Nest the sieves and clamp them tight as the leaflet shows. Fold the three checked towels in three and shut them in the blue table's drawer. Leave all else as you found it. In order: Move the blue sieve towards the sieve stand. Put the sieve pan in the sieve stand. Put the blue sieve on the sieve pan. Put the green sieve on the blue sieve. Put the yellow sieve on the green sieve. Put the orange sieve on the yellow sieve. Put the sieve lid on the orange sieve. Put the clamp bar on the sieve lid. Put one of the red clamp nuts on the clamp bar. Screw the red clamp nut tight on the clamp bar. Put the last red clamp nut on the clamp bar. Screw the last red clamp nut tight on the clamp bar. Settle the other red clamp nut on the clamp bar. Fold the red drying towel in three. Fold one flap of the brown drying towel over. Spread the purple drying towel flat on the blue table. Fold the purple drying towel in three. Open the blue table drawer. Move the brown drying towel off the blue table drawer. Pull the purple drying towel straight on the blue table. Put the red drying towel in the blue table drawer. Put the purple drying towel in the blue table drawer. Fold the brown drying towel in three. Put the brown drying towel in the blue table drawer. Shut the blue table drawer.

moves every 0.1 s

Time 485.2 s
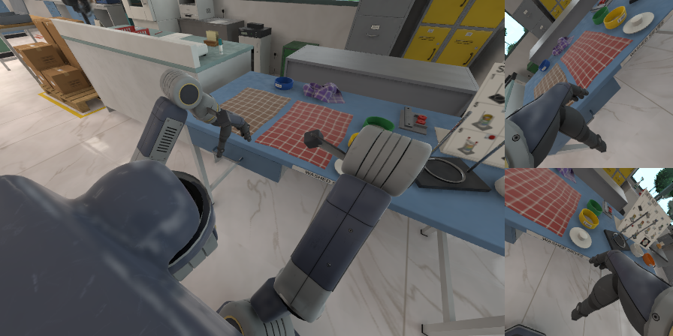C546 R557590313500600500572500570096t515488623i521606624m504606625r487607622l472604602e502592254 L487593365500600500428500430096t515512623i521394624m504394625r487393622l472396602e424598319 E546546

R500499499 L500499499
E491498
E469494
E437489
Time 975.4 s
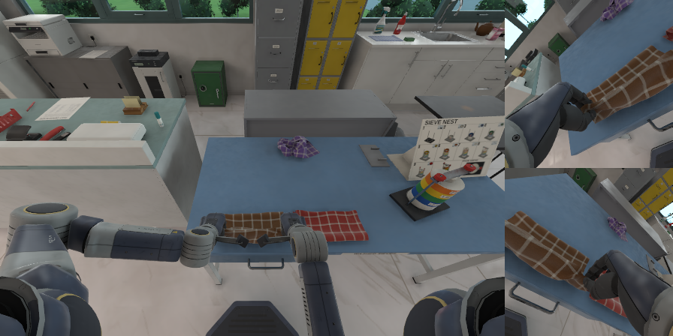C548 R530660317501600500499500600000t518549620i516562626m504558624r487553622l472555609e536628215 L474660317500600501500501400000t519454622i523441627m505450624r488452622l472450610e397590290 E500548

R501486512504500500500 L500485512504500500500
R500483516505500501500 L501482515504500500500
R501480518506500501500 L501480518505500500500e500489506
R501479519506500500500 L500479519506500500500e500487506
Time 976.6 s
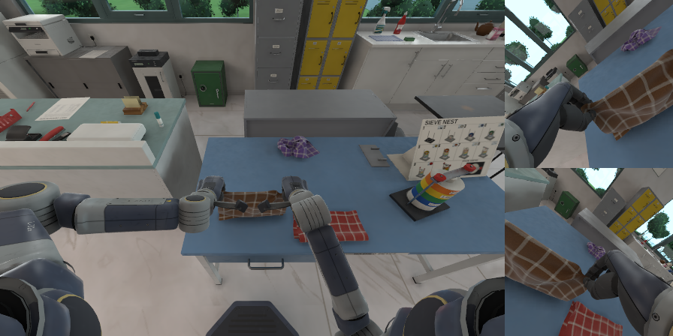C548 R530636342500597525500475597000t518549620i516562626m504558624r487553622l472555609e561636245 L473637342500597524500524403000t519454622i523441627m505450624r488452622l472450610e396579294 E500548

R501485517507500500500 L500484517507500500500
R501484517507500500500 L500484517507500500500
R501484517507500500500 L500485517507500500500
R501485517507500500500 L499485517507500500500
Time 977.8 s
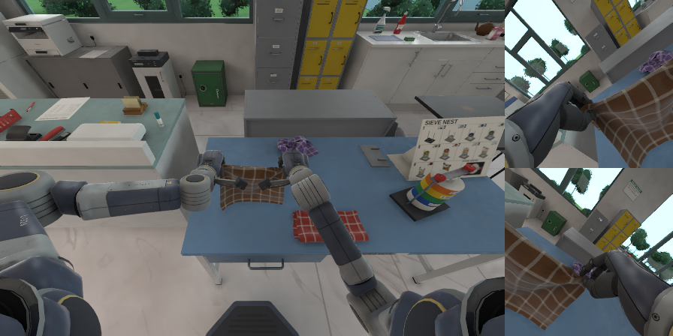C548 R530623359500590544499456590000t522550620i531560626m505554623r487553622l472555609e571632261 L473623359500590543500543410000t519454622i523441627m505450624r488452622l472450610e397574296 E500548

Ri489477491
R500499499l500499500
Rm500492497r500499500l500499500
Rt500525485l500499500
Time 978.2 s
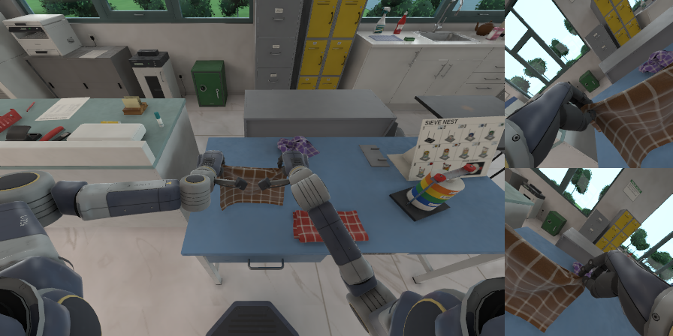C548 R530623359500590544499456590000t521551620i532558626m504555624r487552622l472554609e571632261 L473623359500590543500543410000t519454622i523441627m505450624r488452622l472450610e397574296 E500548

Rr500499500l500499500
Ri487478490r500499500l500499500
hold
hold
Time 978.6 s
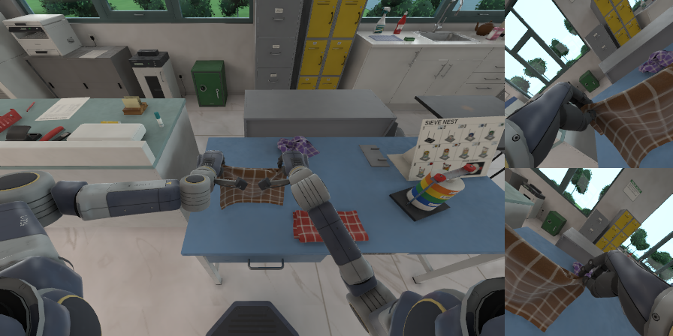C548 R530623359500590544499456590000t520551620i532558626m504555624r487551622l472553609e571632261 L473623359500590543500543410000t519454622i523441627m505450624r488452622l472450610e397574296 E500548

hold
hold
hold
hold
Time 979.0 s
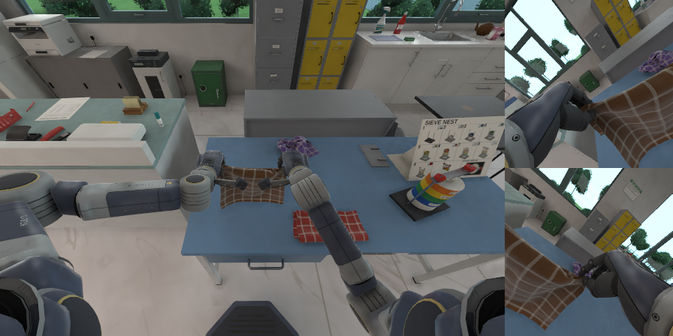C548 R530623359500590544499456590000t520551620i532559626m504555624r487551622l472553609e571632261 L473623359500590543500543410000t519454622i523441627m505450624r488452622l472450610e397574296 E500548

hold
Rm501492496
hold
hold
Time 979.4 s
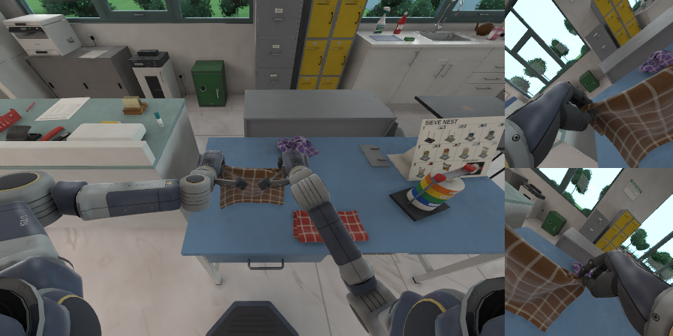C548 R530623359500590544499456590000t520551620i532559626m504555624r487551622l472553609e571632261 L473623359500590543500543410000t519454622i523441627m505450624r488452622l472450610e397574296 E500548

hold
R500500501 L500499501
R500500504501500500500 L500499505501500500500
R501499510 L501499510502500500500
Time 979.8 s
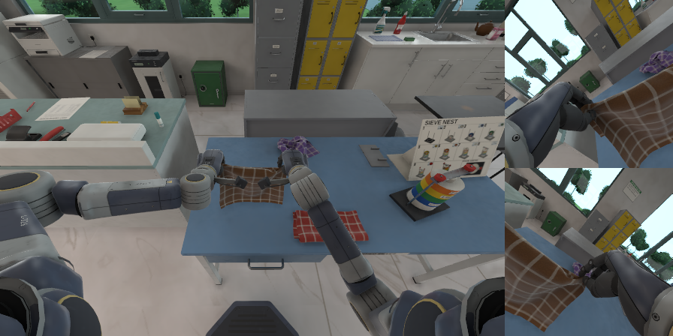C548 R530623360500590544499456590000t520551620i532559626m505555624r487551622l472553609e571632262 L473623360500590544500544410000t519454622i523441627m505450624r488452622l472450610e397574296 E500548

R501499515502500500500 L501500515502500500500
R500499520503500500500 L500500519502500500500e505499505
R500500522503500500500 L500499522503500500500e506498506
R501499523503500500500 L501499523503500500500e506500506
